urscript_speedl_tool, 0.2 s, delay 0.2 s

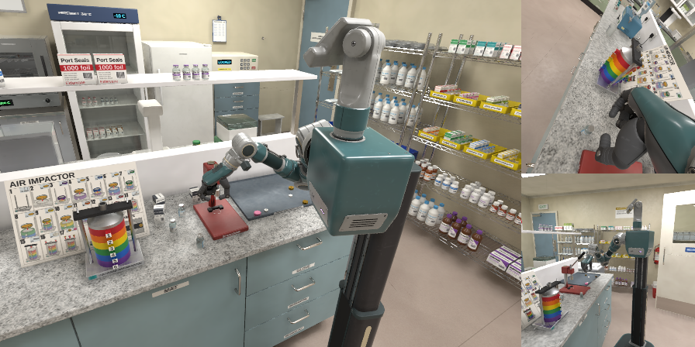R -135 567 903, -1 100 -1, -96 -1 -29, 17, tips 17 25 106, 17 69 108, 6 44 74, -10 40 66, -21 39 59. Base. Camera 789, 2 45 89, 100 -5 0

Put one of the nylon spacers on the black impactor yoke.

speedl(in_tool([-0.152, -0.221, 0.104, 0.00, 0.00, 0.21]), a=5)
rq_move(211)
set_thumb([0.000, 0.000, 0.000])
set_index([0.000, 0.000, 0.000])
set_middle([0.000, 0.000, 0.000])
set_ring([0.000, 0.000, 0.000])
set_little([0.000, 0.000, 0.000])
set_base([0.000, 0.000, 0.00])
